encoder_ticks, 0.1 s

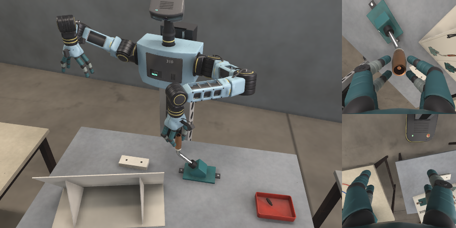R joints 152 70 -116 108 -60 115 129, 363 -333 327, 0 0 -100, 0 100 0, 112, tips 19 -66 131, 19 66 131, -19 66 131, -19 -66 131. L joints 112 45 -100 96 -75 94 25, 488 197 188, 0 0 -100, 91 -41 0, 32, tips 19 24 131, 19 -24 132, -19 -24 131, -19 24 131. Torso joints 671. Base. Camera 1244 455 972, -73 -27 -63, -35 94 1
3780,2843,724,3271,1363,3355,3520,112,19,-66,131,19,66,131,-19,66,131,-19,-66,131,3318,2565,907,3142,1200,3113,2338,32,19,24,131,19,-24,132,-19,-24,131,-19,24,131,671,0,0,2048

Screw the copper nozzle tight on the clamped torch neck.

3780,2843,724,3271,1363,3355,3521,112,19,-66,131,19,66,131,-19,66,131,-19,-66,131,3333,2538,879,3100,1214,3101,2741,32,19,24,131,19,-24,132,-19,-24,131,-19,24,131,670,0,0,2048
